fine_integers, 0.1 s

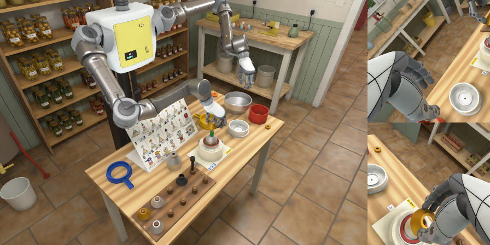R 580 94 211, -25 8 -97, 91 35 -20, 38, tips 14 20 134, 26 71 135, 7 78 136, -11 45 65. L 542 408 282, 0 0 -100, -91 41 0, 42, tips 14 -21 134, 26 -80 135, 7 -80 135, -11 -44 71. Base. Camera 1123 -688 971, -54 56 -63, 72 69 -1
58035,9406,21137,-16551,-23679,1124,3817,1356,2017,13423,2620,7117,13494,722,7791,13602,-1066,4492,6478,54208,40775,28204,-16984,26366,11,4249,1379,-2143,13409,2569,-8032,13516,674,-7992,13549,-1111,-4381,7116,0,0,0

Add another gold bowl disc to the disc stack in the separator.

58144,9553,19107,-16443,-23477,1415,2310,1256,2622,13333,2584,6992,13548,708,7253,13450,-1063,4472,6404,54216,40773,28201,-16982,26366,14,4267,1378,-2151,13408,2565,-8001,13513,671,-7999,13545,-1114,-4410,7042,5,-6,-1
